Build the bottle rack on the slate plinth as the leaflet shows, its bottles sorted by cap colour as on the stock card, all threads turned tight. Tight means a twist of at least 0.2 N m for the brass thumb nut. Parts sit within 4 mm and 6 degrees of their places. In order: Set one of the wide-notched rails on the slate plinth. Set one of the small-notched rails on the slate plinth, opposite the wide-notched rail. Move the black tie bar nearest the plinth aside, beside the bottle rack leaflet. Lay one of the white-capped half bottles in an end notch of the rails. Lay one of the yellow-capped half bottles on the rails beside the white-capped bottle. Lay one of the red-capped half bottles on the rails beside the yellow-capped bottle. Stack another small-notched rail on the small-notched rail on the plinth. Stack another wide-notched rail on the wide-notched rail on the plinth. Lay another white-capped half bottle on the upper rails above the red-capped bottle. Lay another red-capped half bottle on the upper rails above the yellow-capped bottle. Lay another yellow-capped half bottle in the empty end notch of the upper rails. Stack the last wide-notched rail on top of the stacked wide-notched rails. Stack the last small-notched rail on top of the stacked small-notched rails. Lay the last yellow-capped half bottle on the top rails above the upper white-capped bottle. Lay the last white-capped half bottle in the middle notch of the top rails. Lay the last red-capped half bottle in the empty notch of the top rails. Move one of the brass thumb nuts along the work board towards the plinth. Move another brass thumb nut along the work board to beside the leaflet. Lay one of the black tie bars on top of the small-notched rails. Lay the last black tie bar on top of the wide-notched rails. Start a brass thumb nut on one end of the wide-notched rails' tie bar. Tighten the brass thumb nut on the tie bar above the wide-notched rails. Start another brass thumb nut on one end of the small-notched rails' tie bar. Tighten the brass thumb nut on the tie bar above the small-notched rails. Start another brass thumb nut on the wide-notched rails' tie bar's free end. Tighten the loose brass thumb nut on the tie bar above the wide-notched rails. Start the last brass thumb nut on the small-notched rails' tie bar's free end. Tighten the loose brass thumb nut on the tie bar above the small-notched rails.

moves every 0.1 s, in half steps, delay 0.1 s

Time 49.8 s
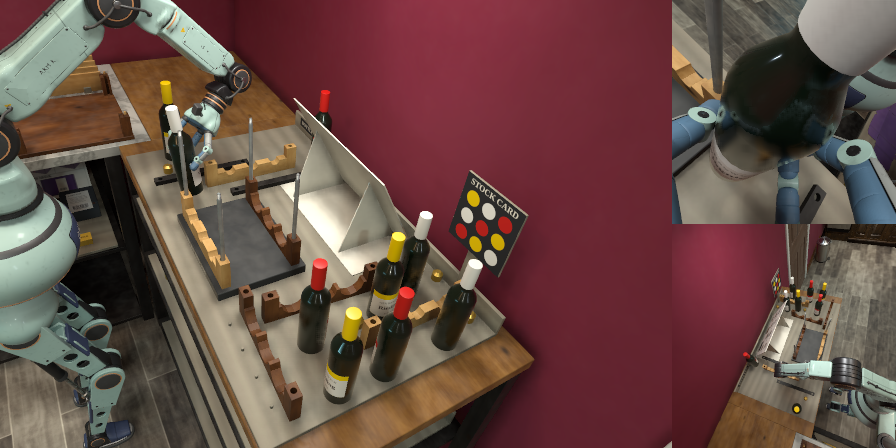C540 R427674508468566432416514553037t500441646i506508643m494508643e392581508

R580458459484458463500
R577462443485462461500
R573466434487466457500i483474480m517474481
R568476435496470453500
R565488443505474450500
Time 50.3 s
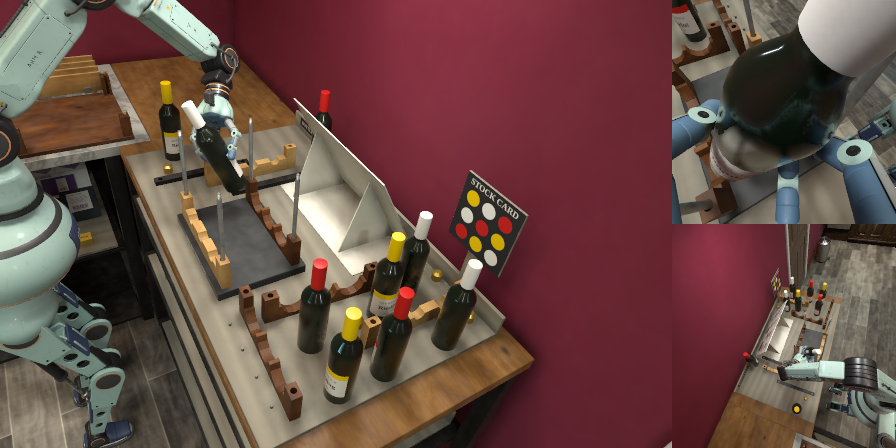C540 R446666494512563423415547525037t500441646i506508643m494508643e385572502

R564496450515476450500t500541491i484473480m516474481
R560502458525478452500
R558506461532480455500i485473480m515473481
R555508465538482460500
R550508468545486465500i486473481m514473482
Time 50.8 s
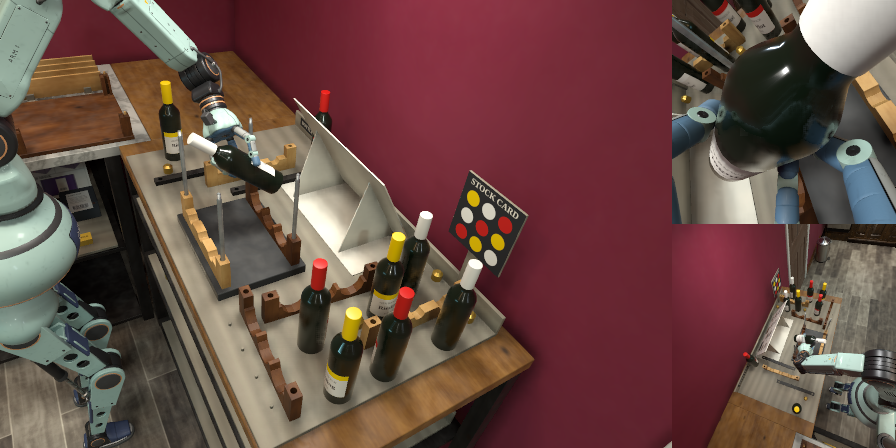C540 R464668484551566445436572526037t500441646i506508643m494508643e379563490

R546510470550488472500
R538514470554492481500
R529518473557496490500
R519520473557500498500m513473483
R511522473556506506500
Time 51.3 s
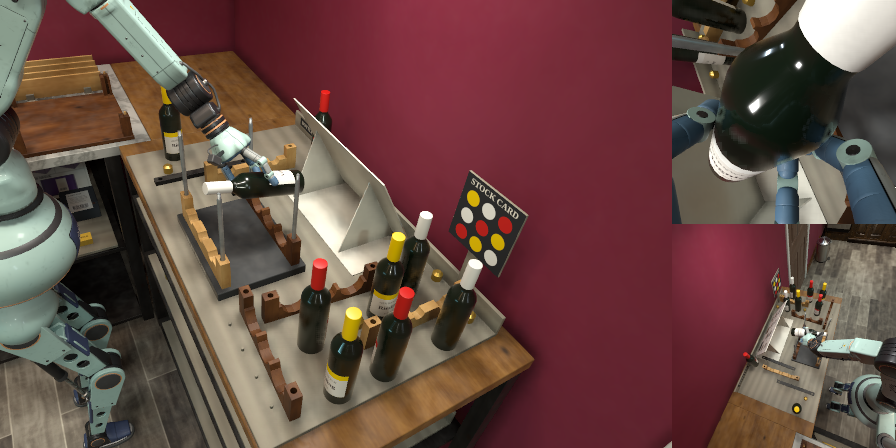C540 R475673477563576483443559557037t500440646i506507643m494507643e378560477

R505524474555510510500
R504524476555512512500
R501522474554514514500
R497524469551514519500
R494532462541512520500
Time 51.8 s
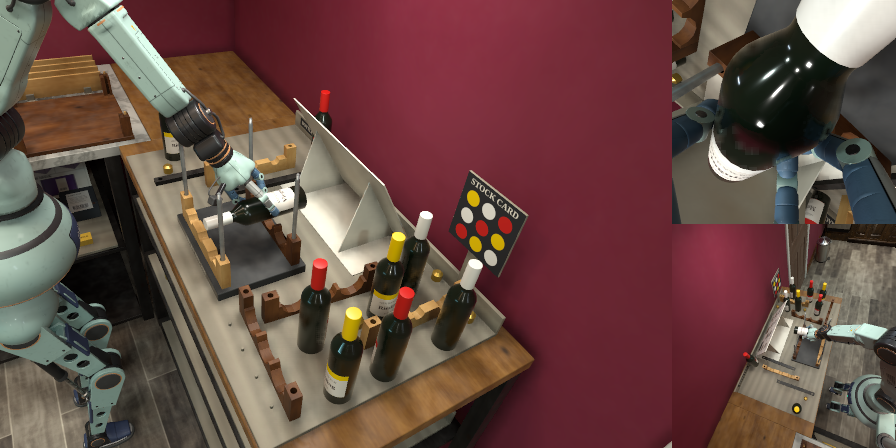C540 R475681470550584521446511584037t500439645i507506643m494507643e384563466

R491544462527508517500t500542492i486474482m511474484
R492550476514504511500
R497546491504502503500
R498528500
hold
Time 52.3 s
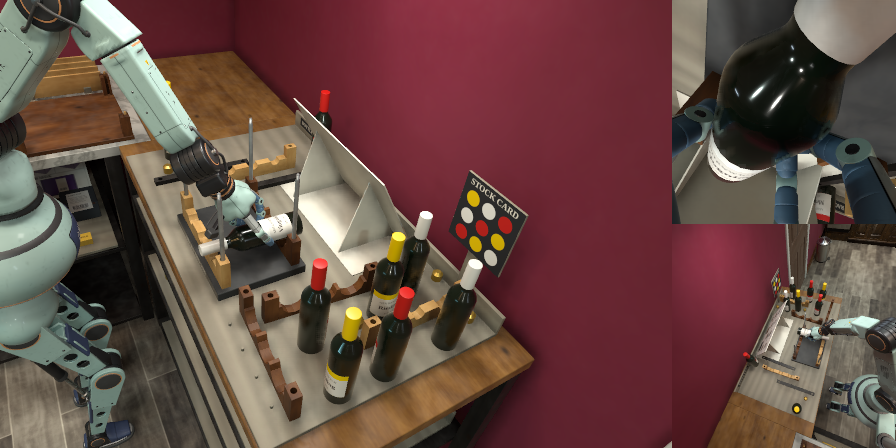C540 R474692466545585528449499586037t500439645i507506643m494506643e394570460

R498496500
hold
hold
hold
R500504502
R500512502498500498500
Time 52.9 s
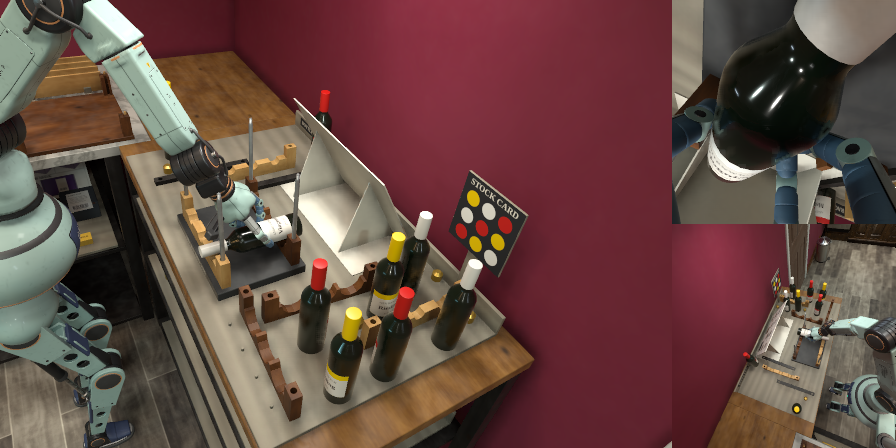C540 R474692466545585528449500586037t500439645i507506643m494506643e394570461

R500516502
R498514502m510475485
R498510500
R498508500
R498508498
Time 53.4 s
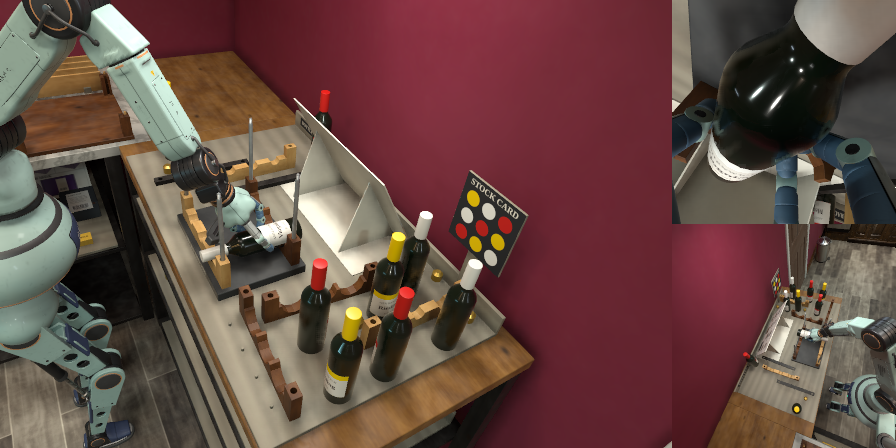C540 R474697467546585527449500586037t500439645i507506643m494506643e397572460

R500506500
hold
hold
R500504498502500500500t500532496i486482487m510482489
R498504498t500511500i496494496m503494497
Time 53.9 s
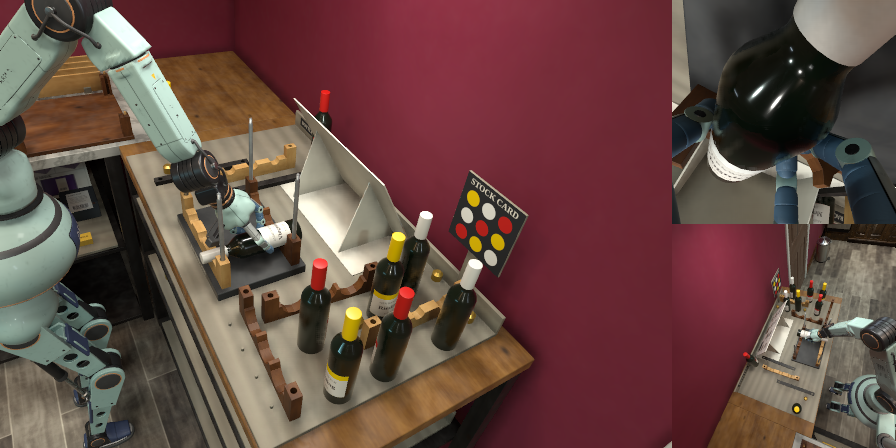C540 R474698467546584528448500586037t500439645i507506643m494506643e397573460

R498502498t500499500i501500500m499500500
R498500498t500497500i503501500m498501500
R496498497t500495500i505501500m496502500
R494492497t500486500i530514502m471514502
R489478494t500480500i555528499m446527499
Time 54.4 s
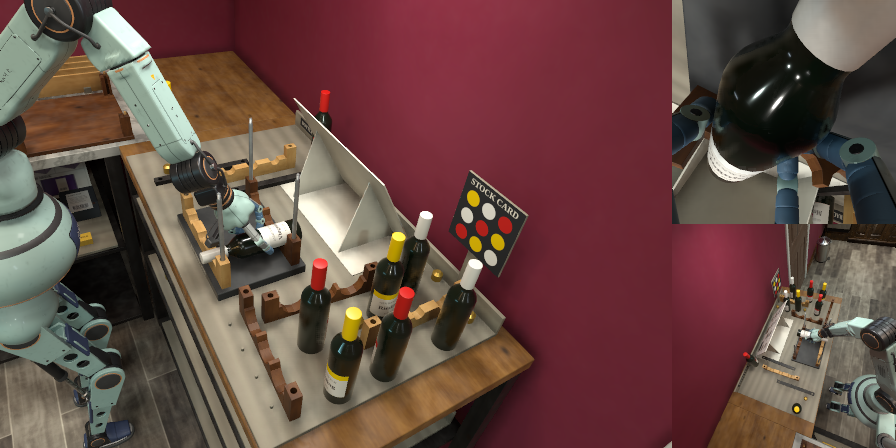C540 R473698466546584528448500586047t500433645i511509644m490509644e396572460

R479462490t500487501i548526499m453524500
R472442495502500500500t500497501i526514499m474514499
R468426507508502501500t500501501i506504500m493504500
R472416532518506503500t500504501
R478412555526508505500t500507500i498499501m500500501
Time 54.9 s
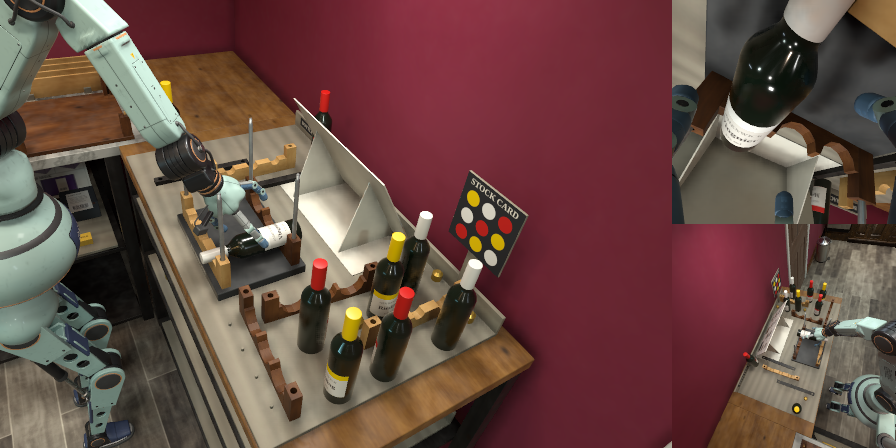C540 R466680468546583532451494587129t500419647i560535646m441534646e383562462

R480414568533512508500t500509500
R482416568536516513500t500510500
R480416569540516515500
R473418570539514519500
R465422571541514523500
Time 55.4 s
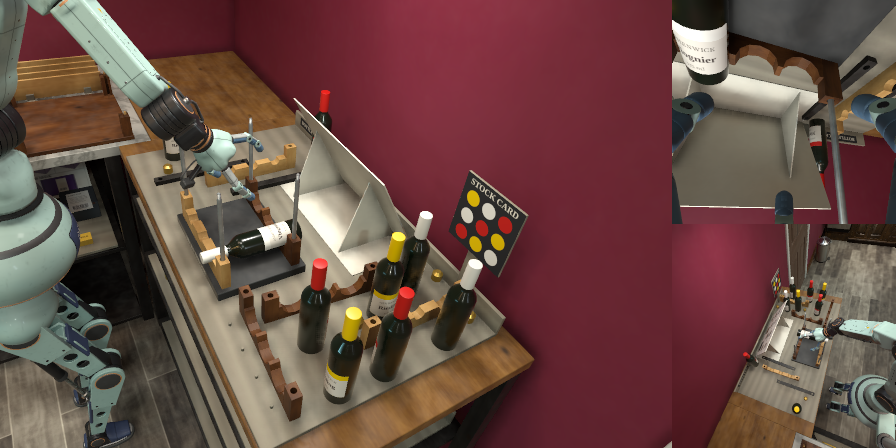C540 R460657487542575551466461585120t500431647i559534646m441534647e367555466

R457428572540512525500
R448436574541512530500
R444448573541510534500
R441464579542508538500
R443482579542510540500
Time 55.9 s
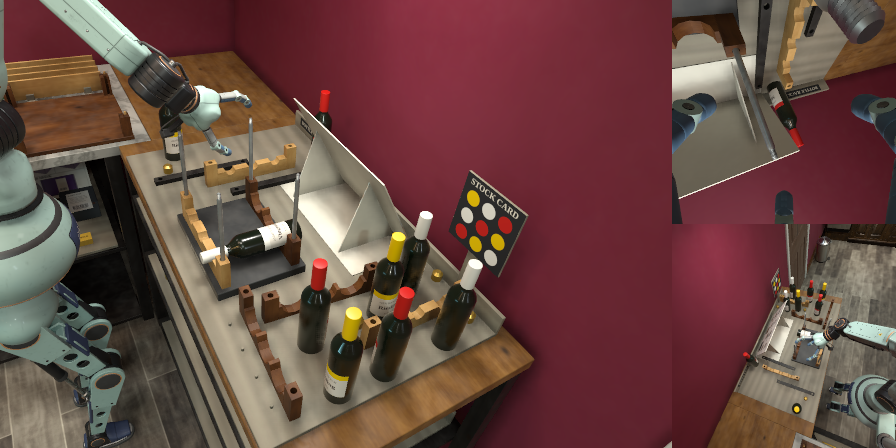C540 R447642505531564570489429570120t500432647i559534646m441534647e357551469

R444500575539512542500
R444514565537512541500
R441526557535512545500
R441534546530514546500
R442540539528514548500
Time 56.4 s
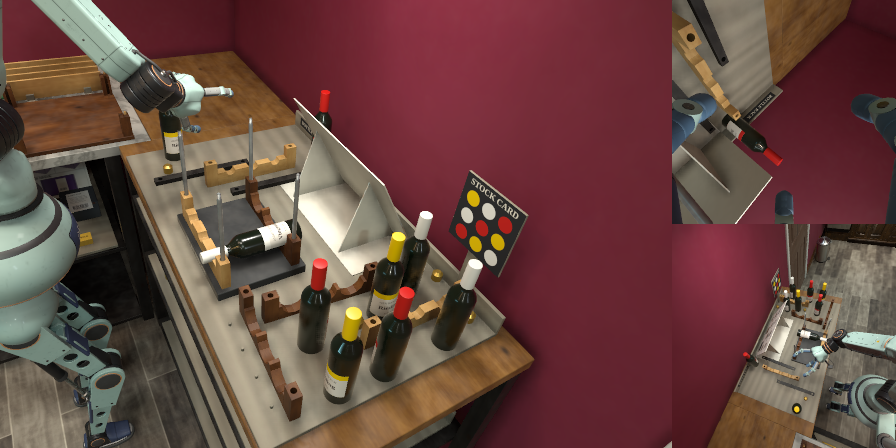C540 R431644523518548586528414542120t500432647i559534646m441534647e359552470

R445546535526512549500
R450552530524512549500
R453556526523512551500
R459558525521510551500
R463562524521508553500
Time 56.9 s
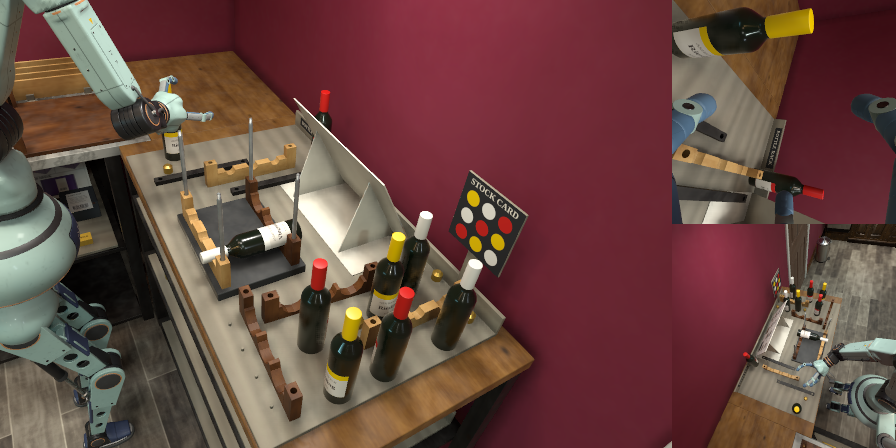C540 R416657532510534594569430517120t500432647i559534646m441534647e375558473

R466566520521506553500
R470568519519506552500
R470570519517508554500
R468572519515508553500
R468578519511510551500
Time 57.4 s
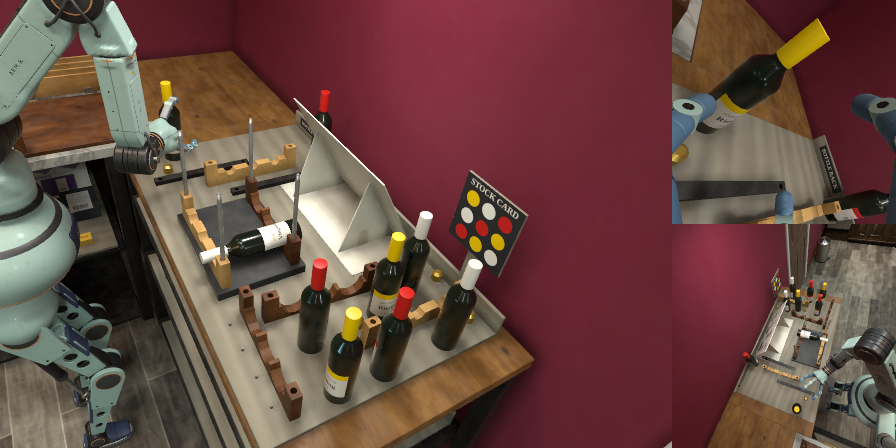C540 R407675538504520598596471502120t500432647i559534646m441534647e401578479

R469580523508510548500
R480558533503506531500
R495532540500502514500
R501512529
hold
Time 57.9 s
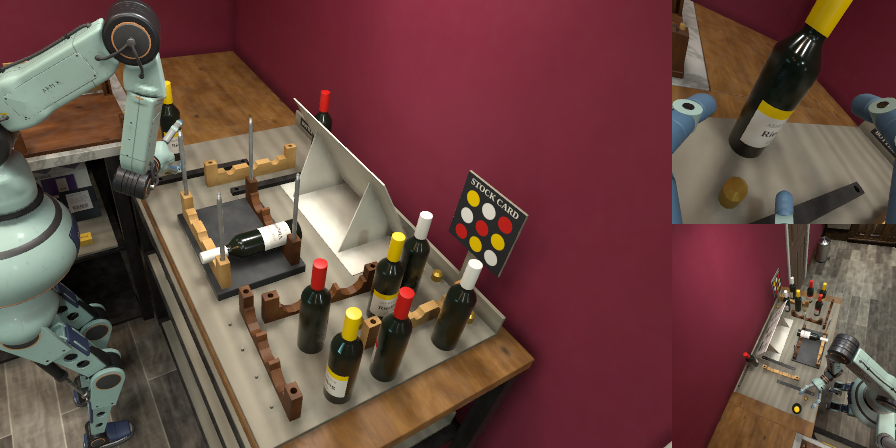C540 R402690546504517599600501496120t500432647i559534646m441534647e411593489

hold
hold
hold
hold
R503500517
R506502536
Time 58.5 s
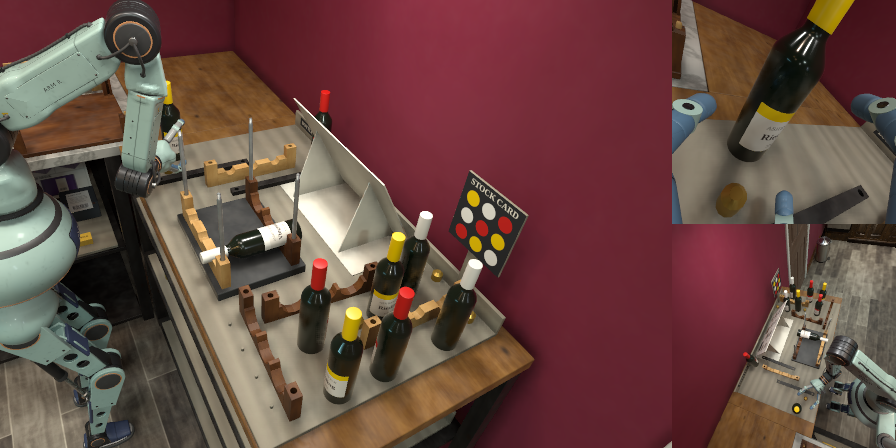C540 R403690547504517598600500496120t500432647i559534646m441534647e410593490

R506504544
R506506546
R507506542
R507506540
R506504534
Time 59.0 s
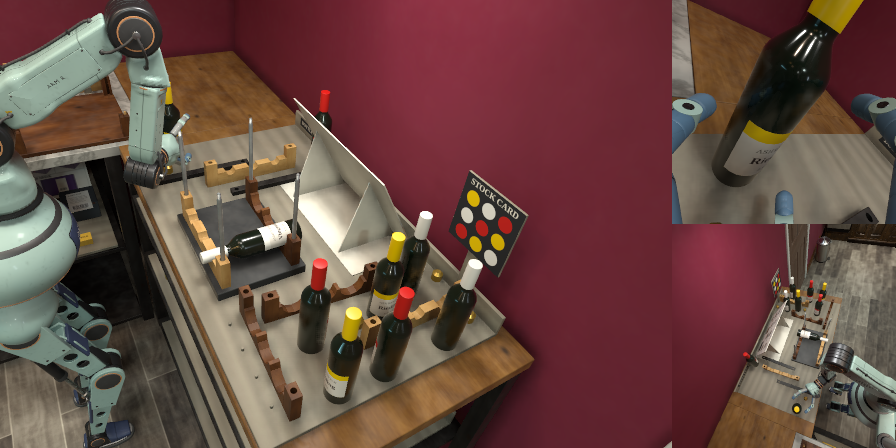C540 R404691559504517598600500496120t500432647i559534646m441534647e407593500

R504504525
R503504515
R502502511
hold
hold
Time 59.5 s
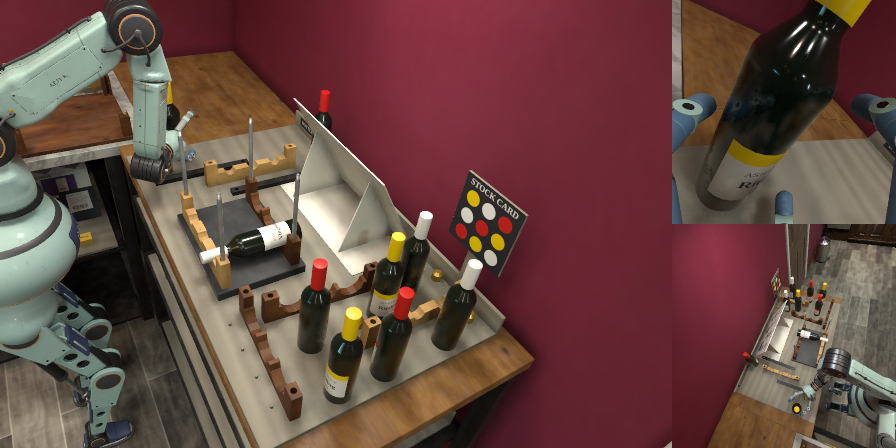C540 R405692563504517598600500496120t500432647i559534646m441534647e406594503

hold
Rt500507500i483490501m516491501
Ri479488502m521488502
Rm518489502
Ri485492501m515491501
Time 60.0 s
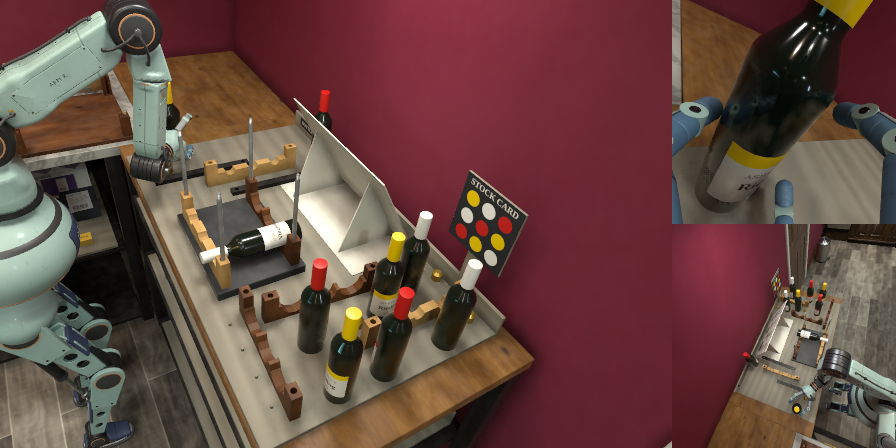C540 R405692563504517598600500496089t500438647i541524648m459524649e406594503

Ri486492500m515491500
Ri486492500m515491499
Ri486492499m515491498
Ri486492498m513492498
hold
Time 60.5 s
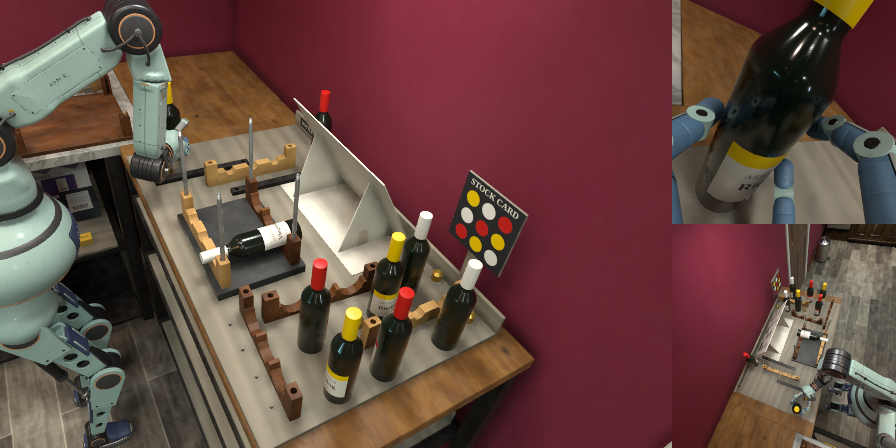C540 R405692563504517598600500496056t500438647i520512648m480512648e406594503

Rm508496498
Ri496496499m509495497
Rt500499500i495495498m510494496
Rt500511500i493495496m506495497
Rt500528498i479487486m518488488
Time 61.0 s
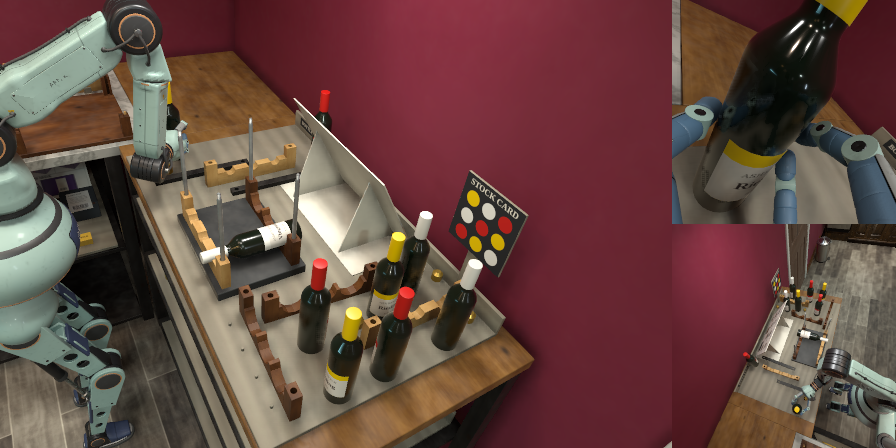C540 R405692563504517598600500496046t500437647i514508646m489508646e406594503

R500500500502500502500t500542493i468481473m528481475
Rt500545490i468478470m530478470
R502500498500500498500i476478475m525477474
Rt500542491i477477476
Rm524476475
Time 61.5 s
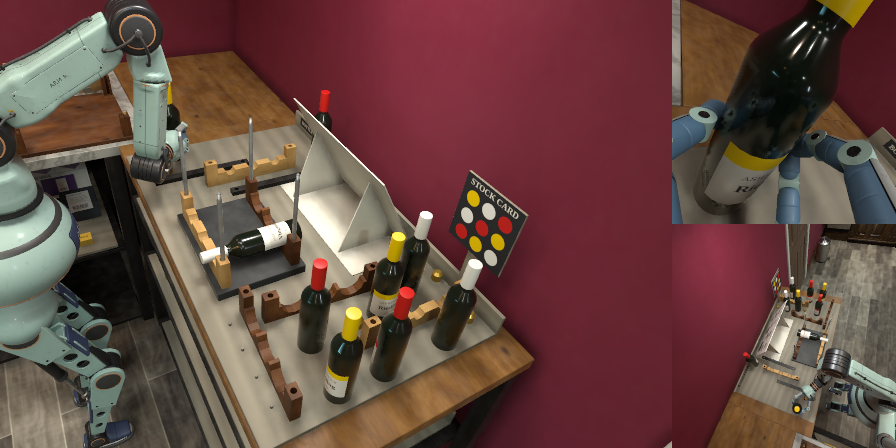C540 R405692563504517599600500496037t500441646i505509643m494509643e406594503

hold
R498500500i478476476
hold
Ri478476477m523476475
hold
Ri479475477m522475476
R500496500
R500476500i480475478
R502450498
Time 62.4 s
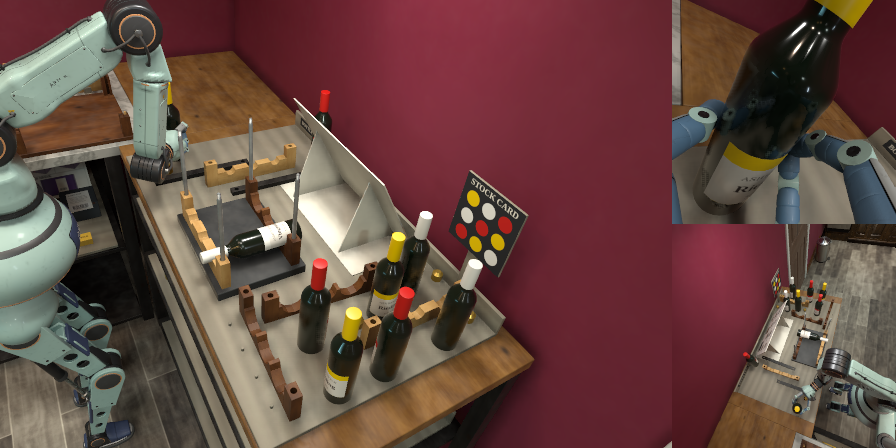C540 R405690563504517598600500496037t500440646i505508642m494508643e405592503

R522430492502508500500t500542491i482475479m522475477
R544422481506518503500
R564424473509530506500i483475481m521476478
R575432469511540508500
R579436465515546509500
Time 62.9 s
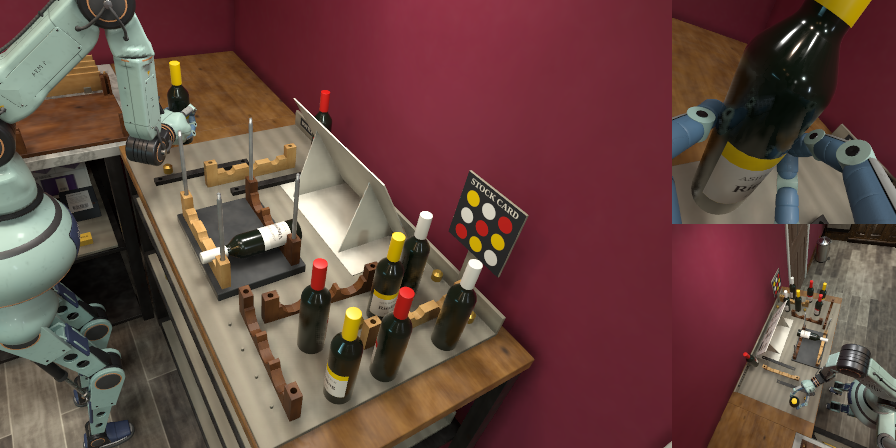C540 R419671558524513596597504476037t500440646i505507643m494507643e395577494

R578438461516548511500i484475481m520475479
R576438459520550512500
R577438455523552510500
R572440452525550510500i485475482m519475479
R566440447527550511500
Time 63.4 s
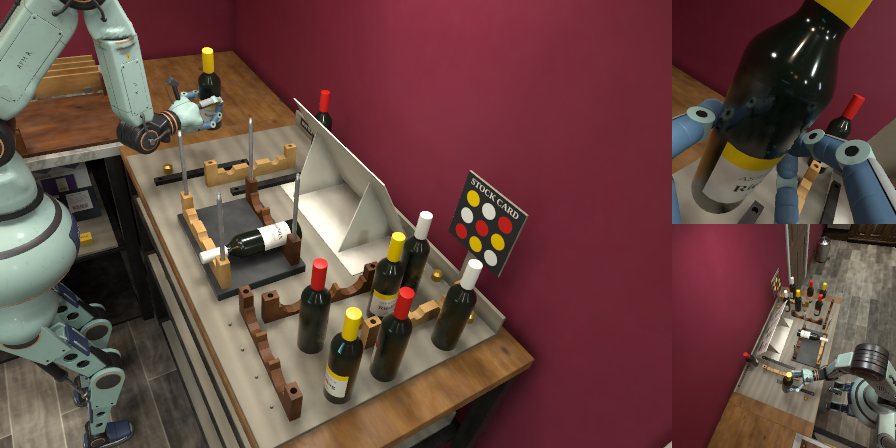C540 R442654545566500575573523436037t500440646i505507643m493507643e387569491

R559442443528550511500i486474482
R553444440530550512500
R545448439530548512500t500542492i487474483m518475480
R538450436533546510500
R530454434535544508500
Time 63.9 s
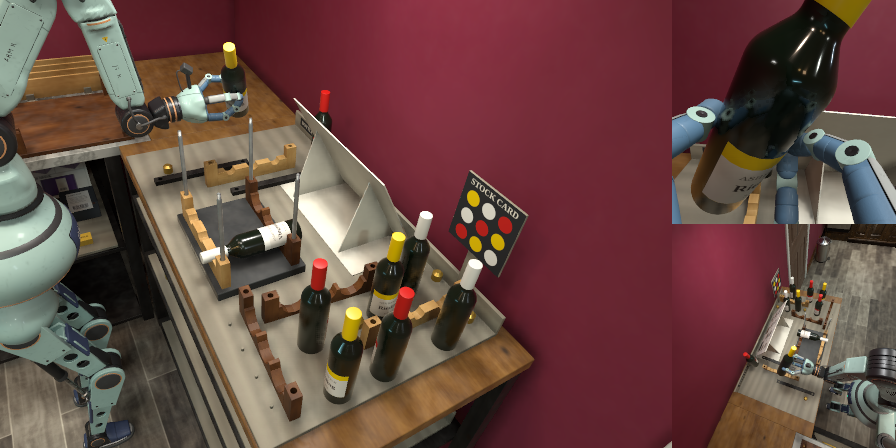C540 R455641529590493543541546421037t500440646i505507643m493507643e376562490

R526458434537544509500i488474483m517474480
R522460433539544509500
R520464432541544509500i489473484
R516472434541542509500
R514480435539540507500i489474484m516473480
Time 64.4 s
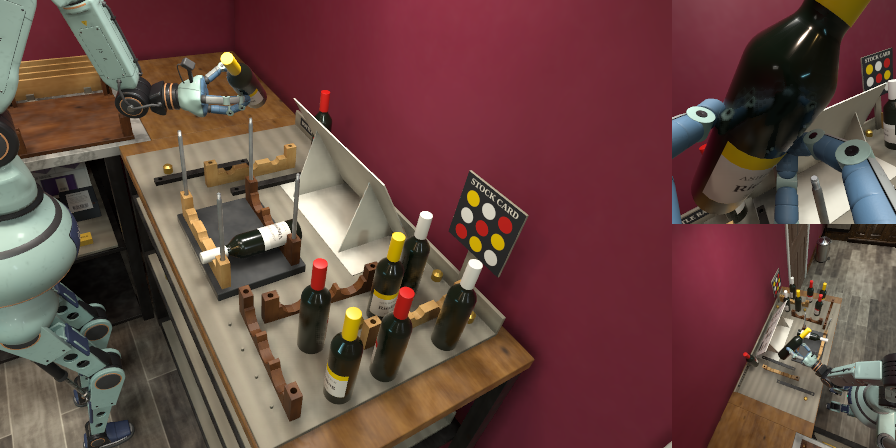C540 R462632510600494502506575434037t500440646i505507643m494507643e367557487

R513488437541538507500
R512498441541538509500
R510508445541538511500
R509522451540538515500
R508536457542536518500
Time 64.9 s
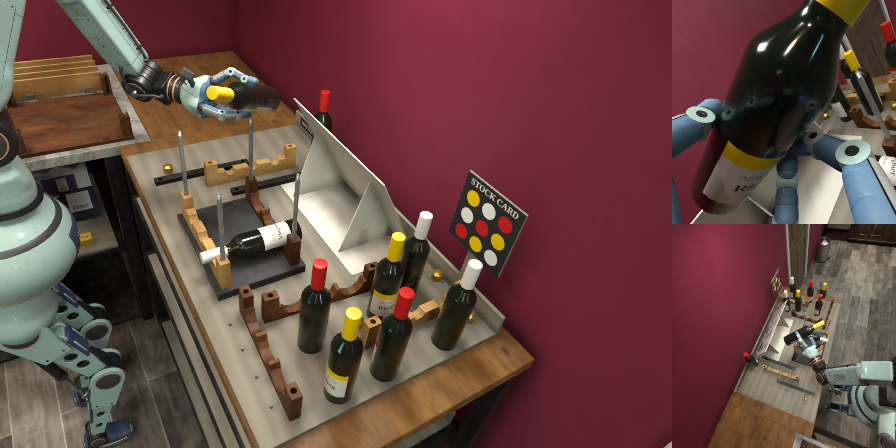C540 R465633493594510468479592468037t500440646i506507643m494507643e364556485

R507548463541536520500
R506560467541534520500
R505568474541532520500
R502572480541530521500
R501576482541530521500
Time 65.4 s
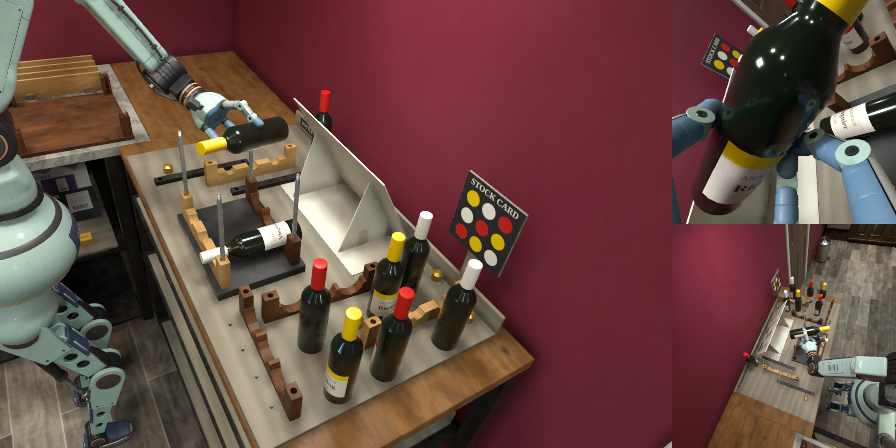C540 R466651483576543451458590514037t500440646i506507643m494507643e370558486

R502580486543532520500
R502586490544532518500i490474485m515473481
R501590492542530516500
R501594494540530515500
R503596496530526512500
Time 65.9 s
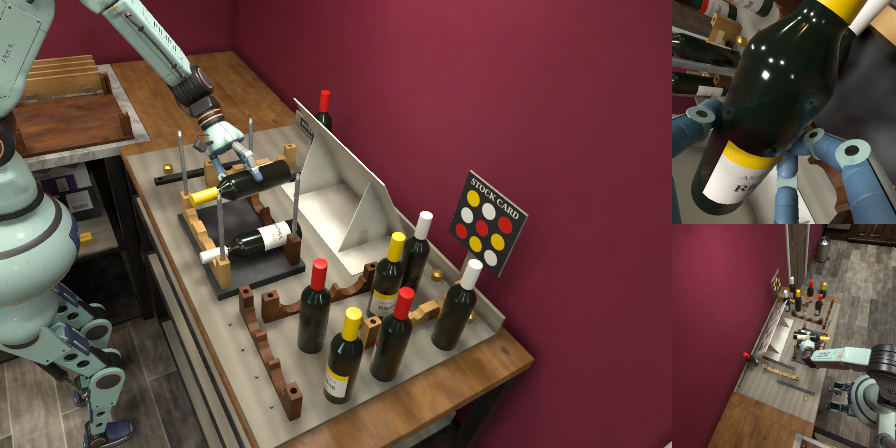C540 R466677480551574455455567559037t500439646i506507643m494507643e382564487

R503592496521518508500
R498576498509508504500
R498556500
R498528502
R498504502
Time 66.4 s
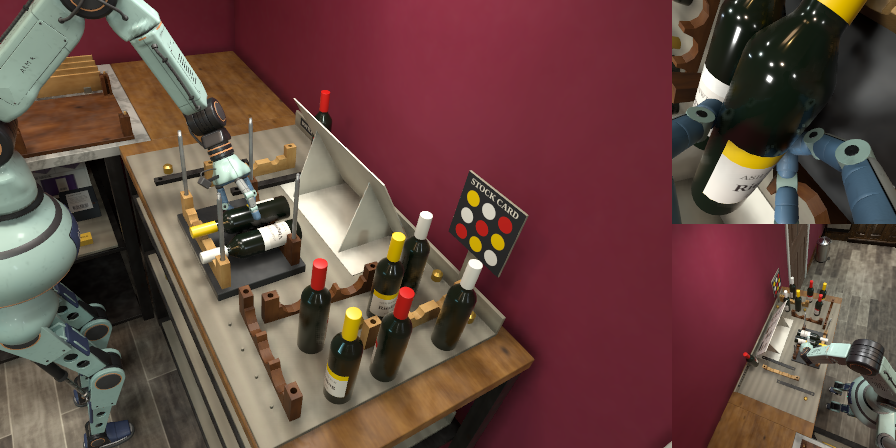C540 R466696480544580459458559569037t500439646i506507643m494507644e394573489

hold
hold
hold
hold
R498502502504502501500
R497508504508502503500
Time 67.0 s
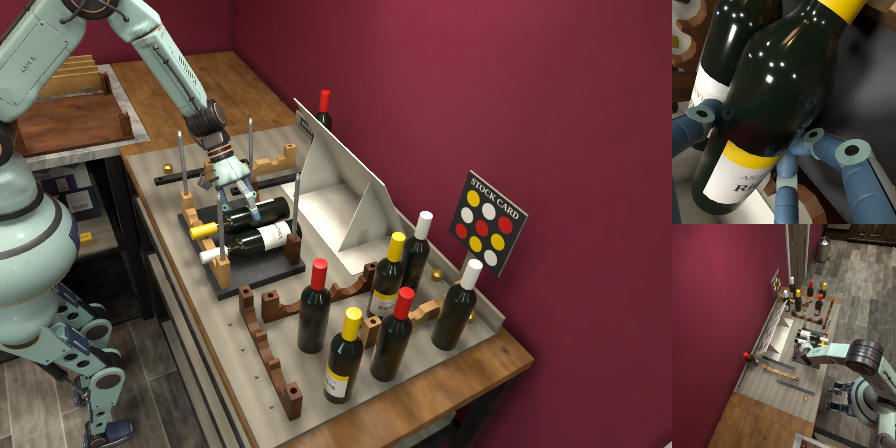C540 R466697480544580460458558570037t500439646i506507643m494507643e394573489

R499512504508502503500
R499510504506502503500
R498510502
R498508502
R498506502
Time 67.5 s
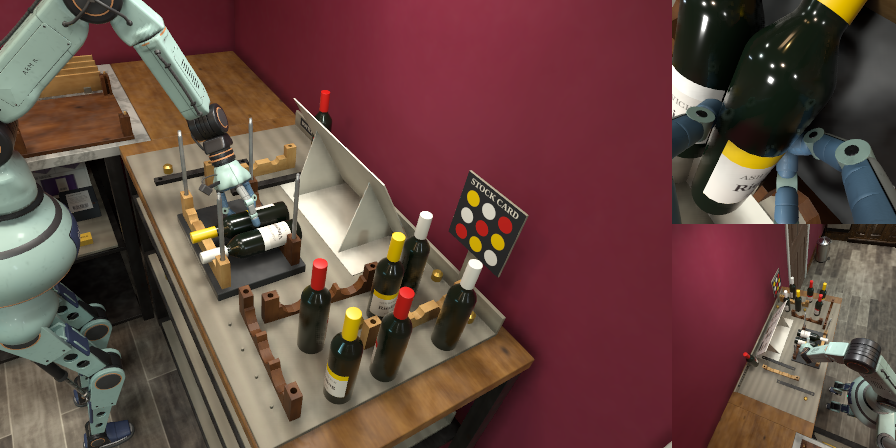C540 R466701481541583463458554573037t500439646i506507643m494507643e395575489

R498506500
Rt500542492m514474482
hold
hold
R500504500t500522499i494487493m508487492
R500502500t500501500i499500500m501500500
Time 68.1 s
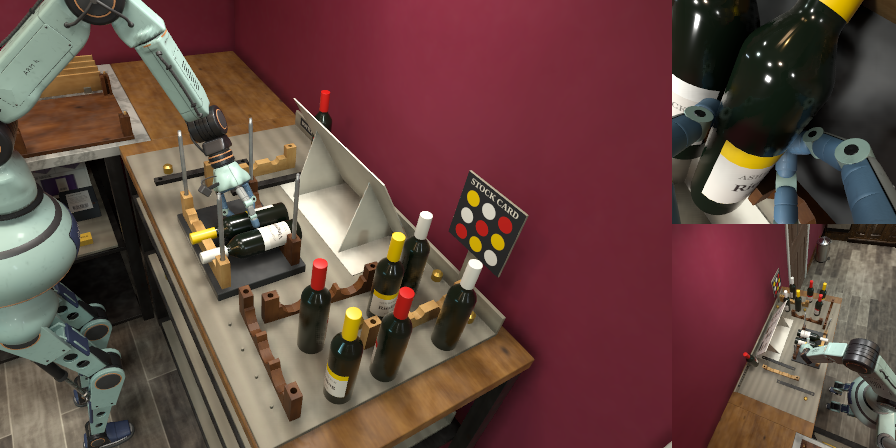C540 R466701481541583462458554573037t500438645i506506643m494506643e396575489

R500500500t500498500i502501500m498501500
R500498500t500497500i504502500m496502500
R500496502t500493500i516508501m484508501
R497492504t500481500i543522501m457522501
R493476505i549526502m450526502
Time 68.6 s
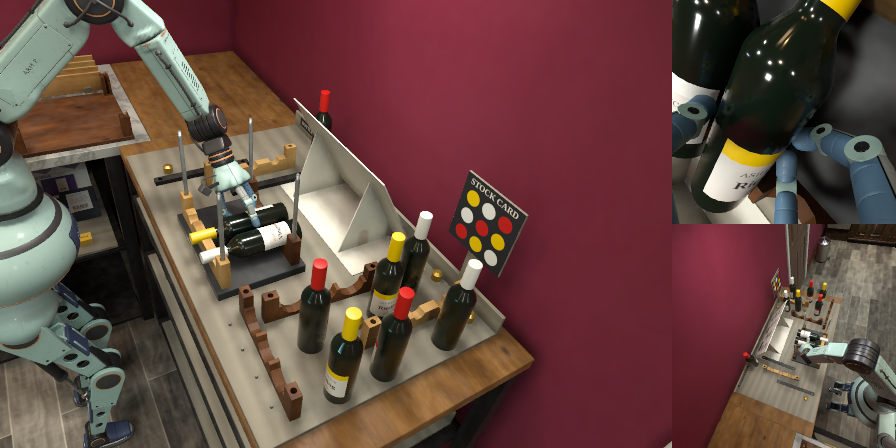C540 R465700482541583462458554573072t500426646i524516646m476516646e395575489

R490458508t500492501i535519501m465519501
R487432514500498502500i516509499m476511499
R482418511495496503500t500503501
R481418493482484511500t500506501i501500500m497501500
R482432474470472519500t500509500
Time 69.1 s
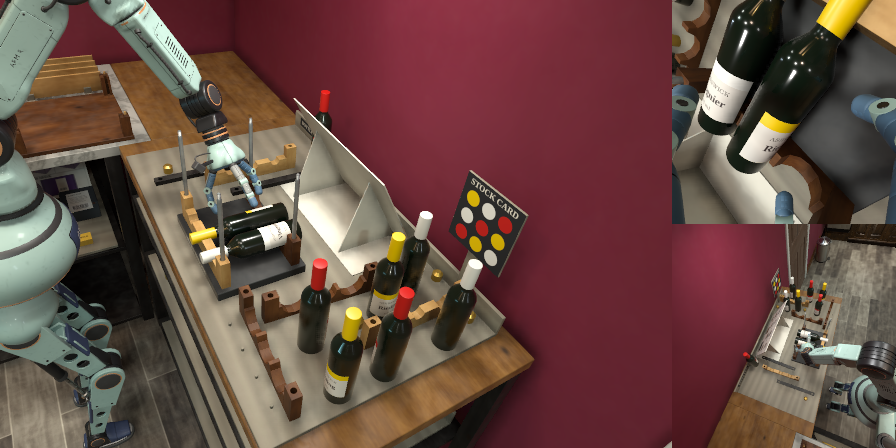C540 R461683483540582460452556567129t500420647i559534646m440535646e383565487

R492444476466464522500t500509500m501499500
R498452487465462524500t500508500
R504454499465460524500t500505500
R509456504468458523500
R513456508469458523500
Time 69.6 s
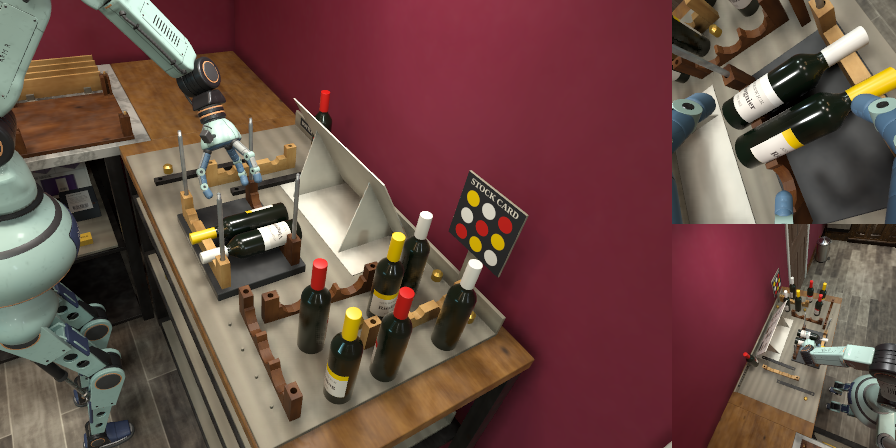C540 R461669479540576449422558526120t500432647i559534647m441534646e377561486

R514458513469458523500
R517460517469458523500
R517460519469460523500
R517462519469460525500
R517464521469458525500
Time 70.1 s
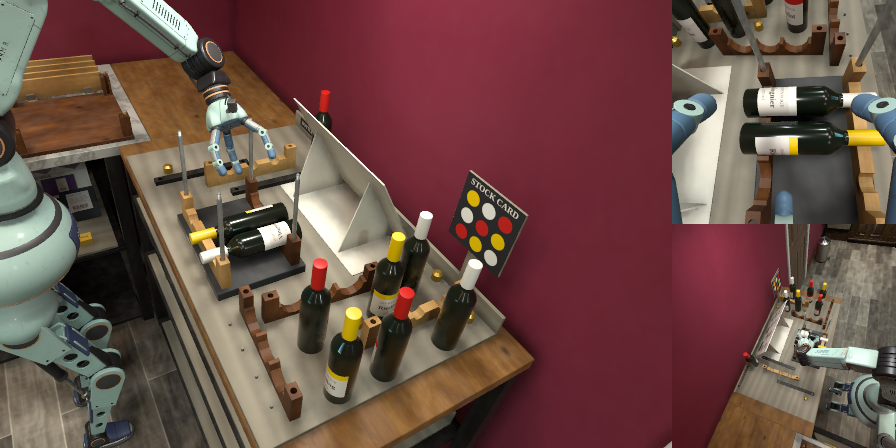C540 R465658484544571444410539479120t500432647i559534647m441534646e375561487

R519468522468458523500
R518472524468460523500
R518478526467462525500
R518480526467462525500
R516482525467462525500
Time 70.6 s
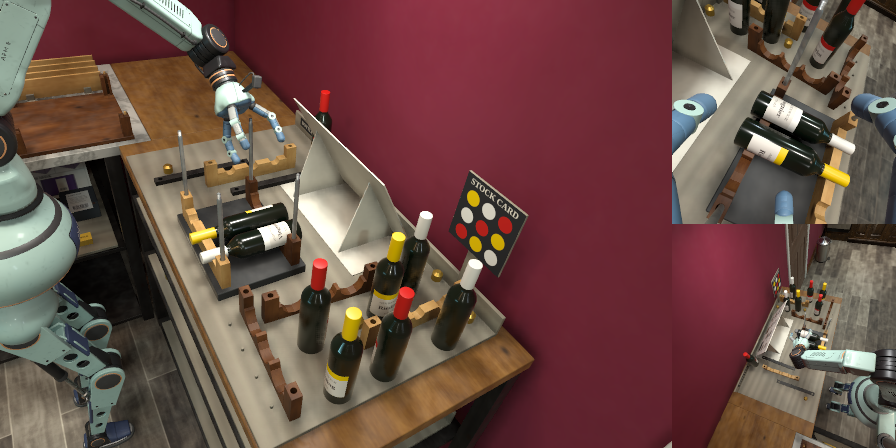C540 R470650491551563441423502436120t500432647i559534647m441534646e376562490

R516482525466462522500
R518484526466462522500
R517486527465464524500
R515488529463466524500
R517488529461464524500
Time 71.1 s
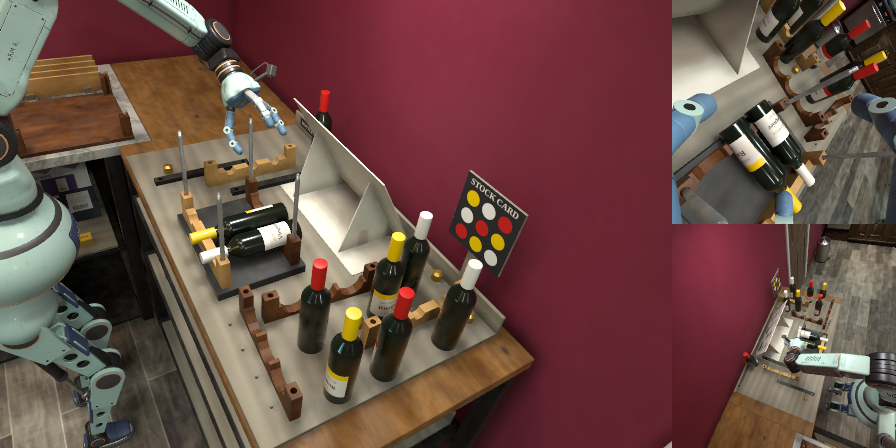C540 R474646497557556440448467421120t500432647i559534647m441534646e378564494

R515490529461466524500
R515490529462468522500
R517492531460468521500
R516494535460466521500
R516494537458468521500
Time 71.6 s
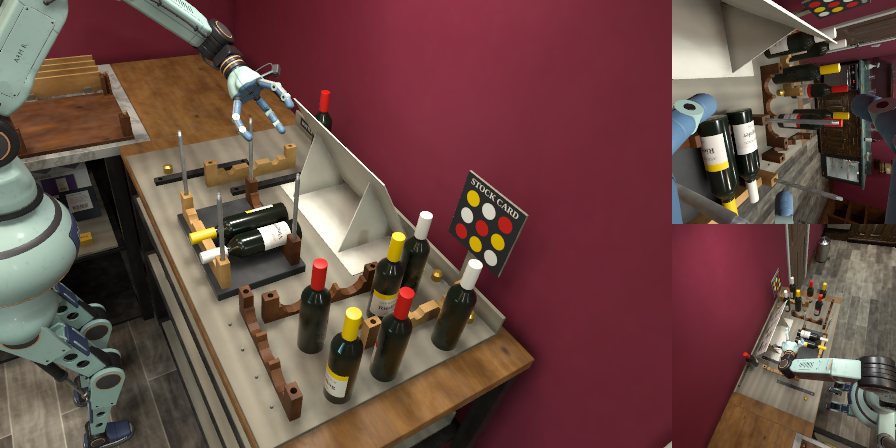C540 R479643506565546440484431430120t500432647i559534647m441534646e380567499

R516496537458470521500
R517502544458468521500
R518504546458468519500
R516508549456470517500
R515510551456470517500
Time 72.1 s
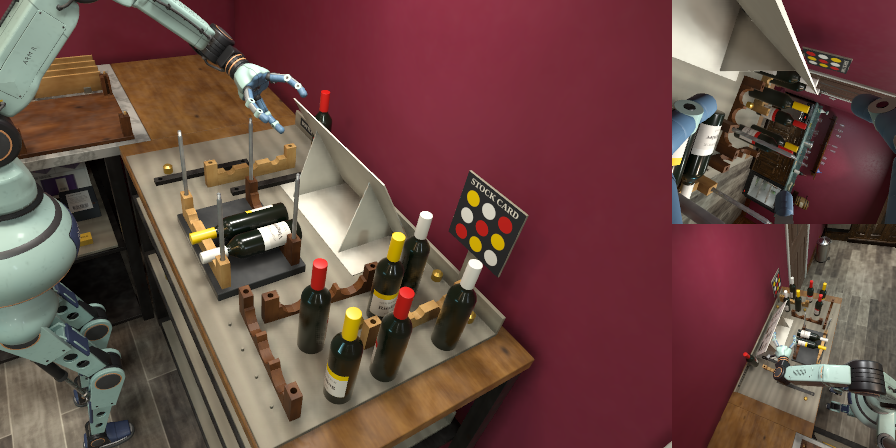C540 R484643518574535443515408463120t500432647i559534647m441534646e383573506

R516512556456470517500
R516514556454470516500
R514518557452470516500
R512520557453472514500
R511520555453472512500
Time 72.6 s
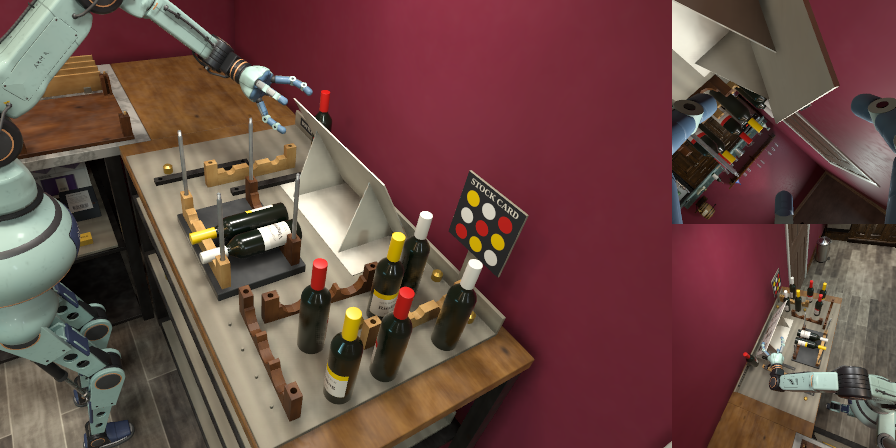C540 R488647534584524452533406511120t500432647i559534647m441534646e386580514

R511524555453472512500
R508528556453472512500
R507532554451474512500
R503536553451474512500
R501540553451474512500
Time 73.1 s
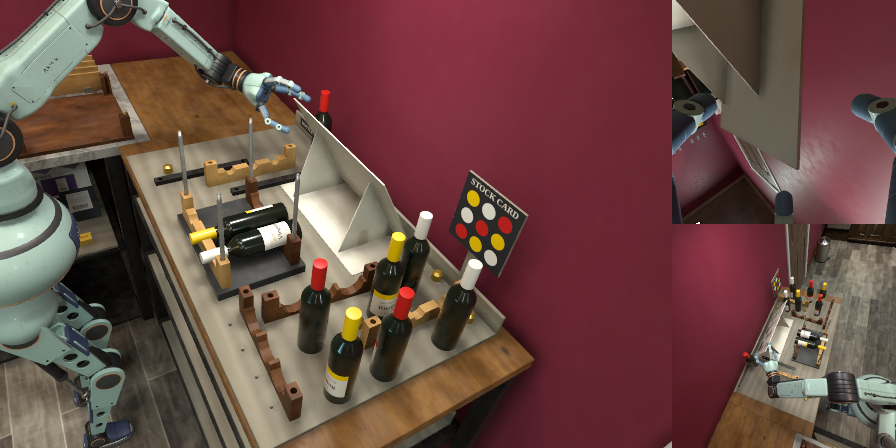C540 R490655549593514465534426559120t500432647i559534647m441534646e388589521

R501544553452474510500
R499548553454474510500
R496556554453472512500
R494562554451472512500
R492568555452472510500
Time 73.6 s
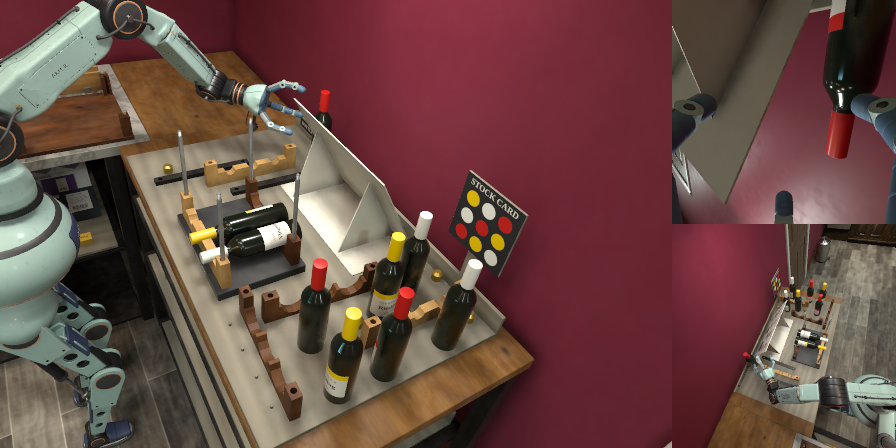C540 R489671566598512485518469593120t500432647i559534647m441534646e390599528

R490574557454472510500
R488580557457474511500
R493578554466476510500
R512556537479484506500
R531530518491492503500
